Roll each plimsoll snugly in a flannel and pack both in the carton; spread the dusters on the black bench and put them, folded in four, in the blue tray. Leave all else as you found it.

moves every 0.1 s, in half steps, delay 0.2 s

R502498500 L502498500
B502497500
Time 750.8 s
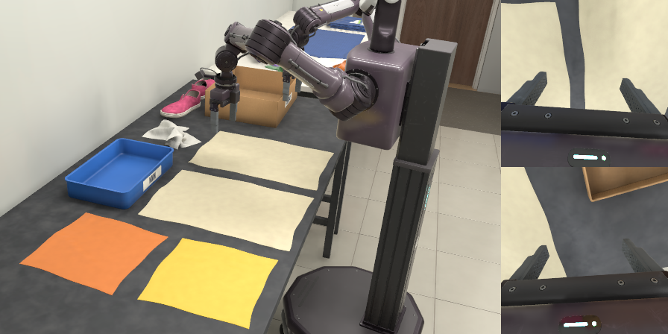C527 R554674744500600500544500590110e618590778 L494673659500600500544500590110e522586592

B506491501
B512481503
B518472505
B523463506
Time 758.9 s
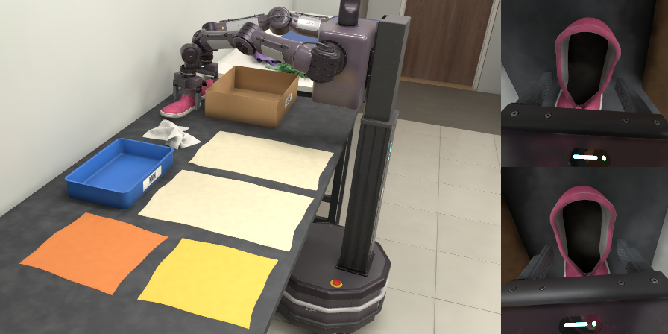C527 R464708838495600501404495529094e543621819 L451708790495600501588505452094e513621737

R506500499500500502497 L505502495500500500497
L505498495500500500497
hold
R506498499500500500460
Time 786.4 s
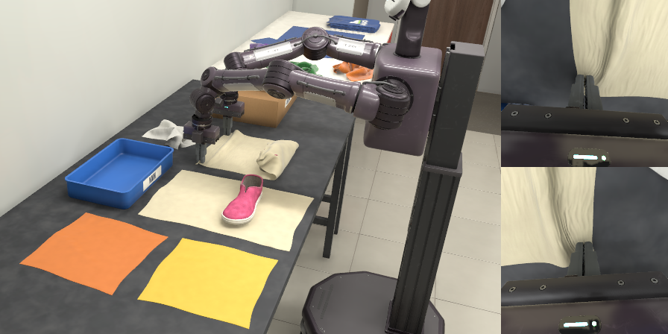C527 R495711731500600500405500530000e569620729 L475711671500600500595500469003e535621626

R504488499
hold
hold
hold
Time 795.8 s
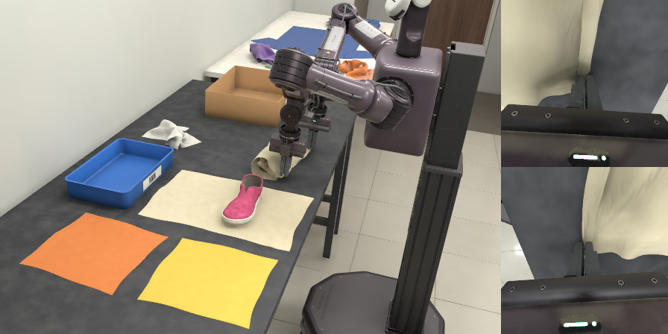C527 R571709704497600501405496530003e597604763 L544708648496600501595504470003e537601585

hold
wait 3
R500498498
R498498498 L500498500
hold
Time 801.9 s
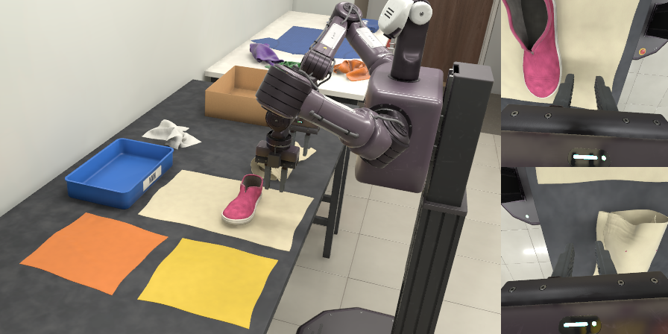C527 R553688644500600500404500529031e588594705 L532688584500600500596500471031e527592515

B499535501
B500526501
B500517501
B500508500
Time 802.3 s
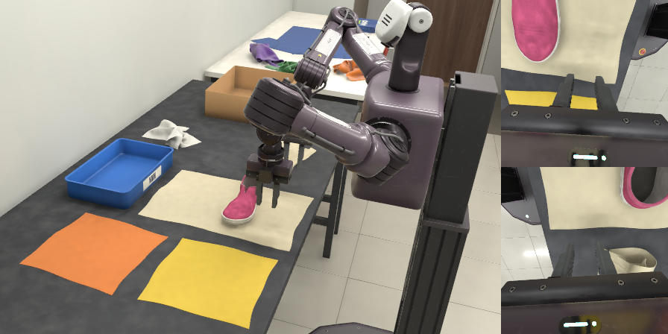C527 R547688624500600500404500528031e582594686 L526688564500600500596500472031e522592496

hold
hold
hold
hold
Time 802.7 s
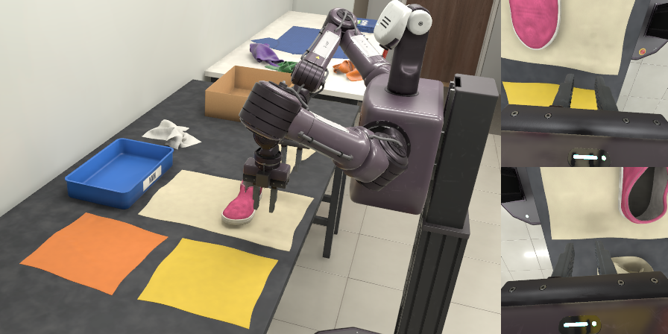C527 R545688620500600500404500528031e580594681 L525688560500600500596500472031e521592491

hold
R513516493500500500503 L513516493
R525536491 L526534489
R533548490500502500500 L536548485500502500500
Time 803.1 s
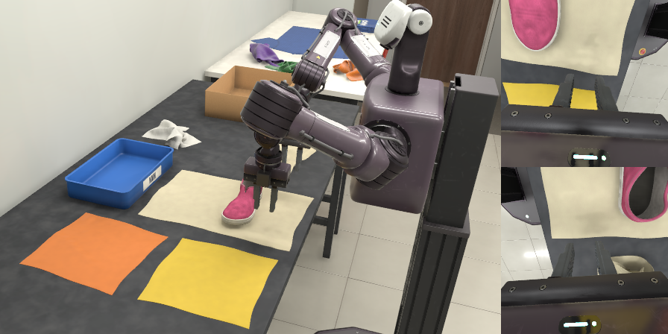C527 R546688620500600499404500528031e580594681 L525688561500600500596500472031e521592491

R535552489 L539554482500502500503
R535550489500502502500 L537552483500502500500
R531546490 L532546488
R526538489e475516488 L528538488500502500500e489516514
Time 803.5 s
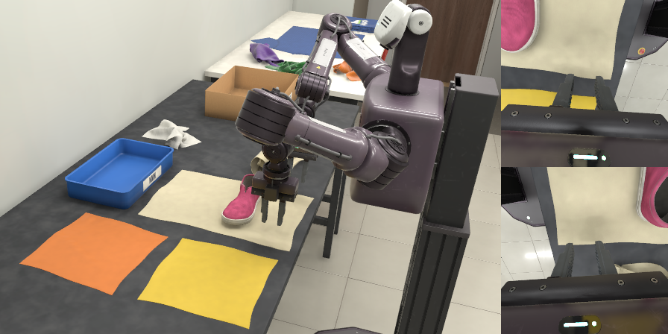C527 R552698618500600500404500529034e576599681 L532698557500600500596500471031e518597492

R525532491 L524532489
R519526494 L519526490
R513522495 L513522493
R506518497 L508518498
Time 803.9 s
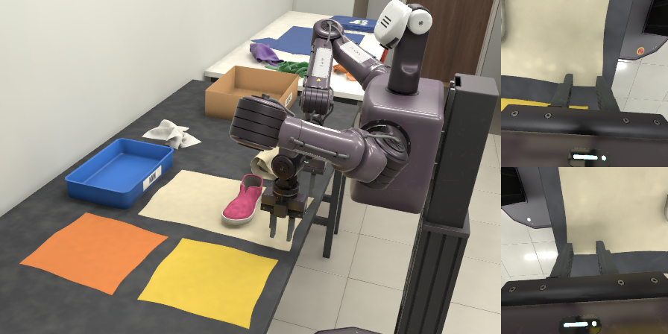C527 R557706616500600500405500530034e571603679 L537706555500600500595500470034e515601495

R502516500 L504516499
R502510500 L500510500
R502504500
L500506500
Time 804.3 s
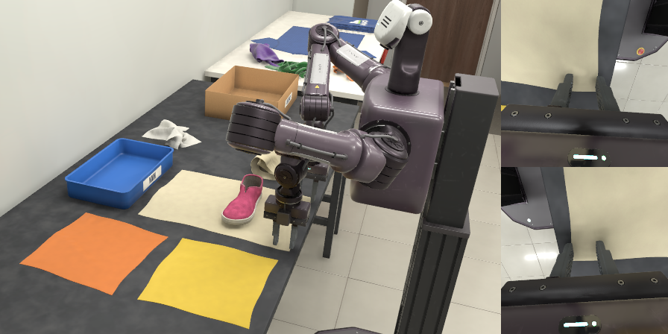C527 R559711615500600500405500530034e569606679 L539711554500600500595500470034e513604496

hold
R500504500502500500490 L500506500500500500490
hold
hold
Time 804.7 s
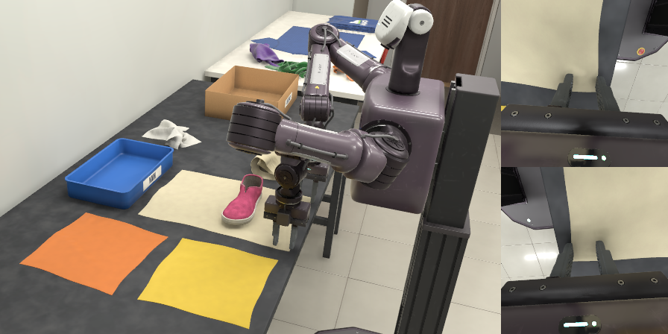C527 R559711615500600500405500530033e568606679 L539711554500600500595500470034e513604496

R500504500
R500504500500502500497 L500504500500500500496
hold
R500504502500500500490 L500504498500500500490
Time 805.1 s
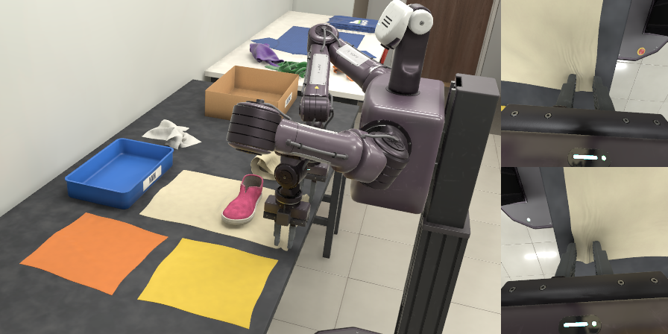C527 R559711615500600500405500530022e568606678 L539711554500600500595500469023e513604497

R496504503500500500490 L496504501
R494504503500500500494 L494504501500500500493
R491504504 L490504502
R491504506 L490504500
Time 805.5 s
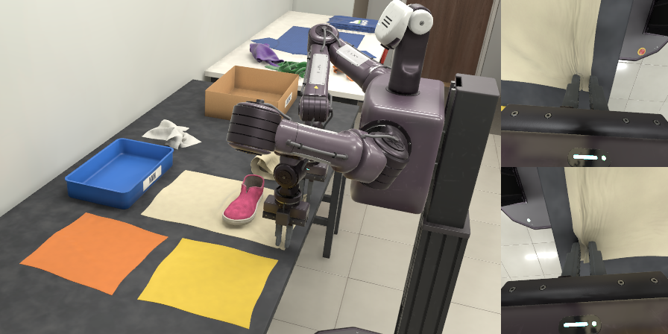C527 R558711615500600500405500530012e568606678 L539711555500600500595500469013e513604496

R491502506 L490504500500498500495
R493502503 L492504502
R496502503
L498504498
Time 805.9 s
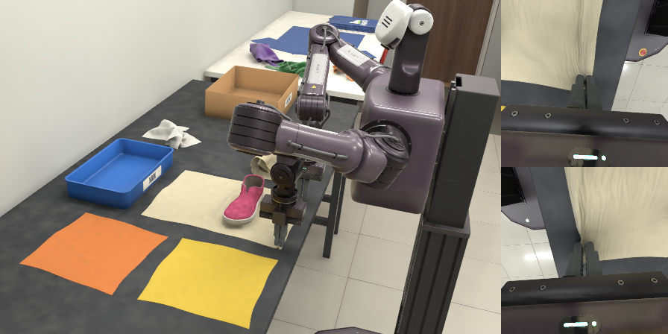C527 R556711616500600500405500530005e569606679 L537711555500600501595500470002e514604496

R500502502
hold
hold
R498490502 L500490498
R494474503 L498476500
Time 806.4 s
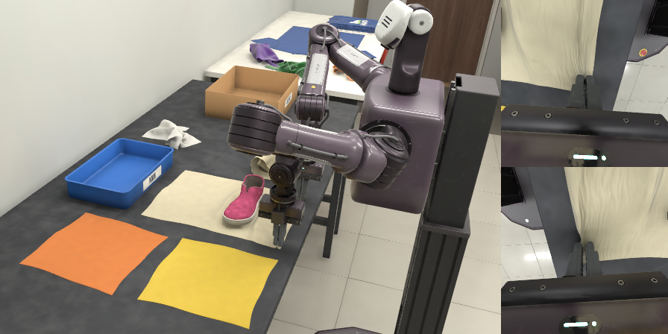C527 R555711616500600500405500530005e569606679 L536711555500600501595500470002e514604496

R490460502500500498495 L494462503498500498500
R488452502499500496500e521470504 L491452504497500496500e514470489
R483452505499500494500e521470502 L483452505499500494500e516472487
R477456508498500492500 L477456508498500490500e514478489
